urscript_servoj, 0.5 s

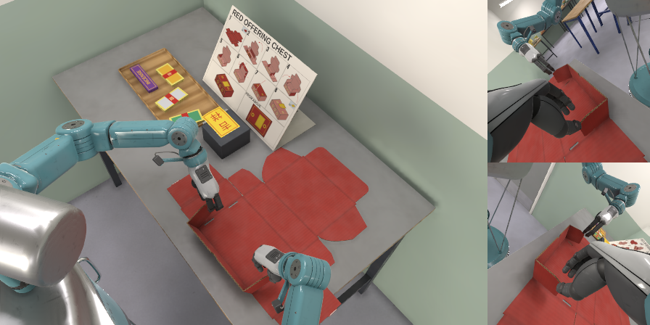R joints 54 32 -43 92 82 -83 -50, 488 -133 117, 1 0 -100, -2 100 0, 22, tips 15 27 124, 21 64 125, 4 65 125. L joints 63 37 -58 91 90 -74 -49, 488 125 117, 1 0 -100, 2 100 0, 24, tips 15 -27 124, 21 -65 125, 4 -66 125. Torso joints 294. Base. Camera 207 -404 1173, 35 45 -83, 78 -62 -1
servoj([0.9483, 0.5668, -0.7473, 1.5979, 1.4301, -1.4565, -0.8798]) # right
rq_move(196) # right
set_thumb([0.015, 0.027, 0.124]) # right
set_index([0.021, 0.064, 0.125]) # right
set_middle([0.004, 0.065, 0.125]) # right
servoj([1.1038, 0.6475, -1.0072, 1.5928, 1.5723, -1.2873, -0.8572]) # left
rq_move(192) # left
set_thumb([0.015, -0.027, 0.124]) # left
set_index([0.021, -0.065, 0.125]) # left
set_middle([0.004, -0.066, 0.125]) # left
set_torso([0.294])
set_base([0.000, 0.000, 0.0000])

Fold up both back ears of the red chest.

servoj([0.9069, 0.5731, -0.6024, 1.4143, 1.4525, -1.2518, -0.9089]) # right
rq_move(164) # right
set_thumb([0.015, 0.023, 0.124]) # right
set_index([0.021, 0.072, 0.125]) # right
set_middle([0.004, 0.072, 0.125]) # right
servoj([1.0465, 0.6655, -0.8810, 1.4083, 1.6213, -1.0914, -0.8868]) # left
rq_move(164) # left
set_thumb([0.015, -0.022, 0.124]) # left
set_index([0.021, -0.071, 0.125]) # left
set_middle([0.004, -0.072, 0.125]) # left
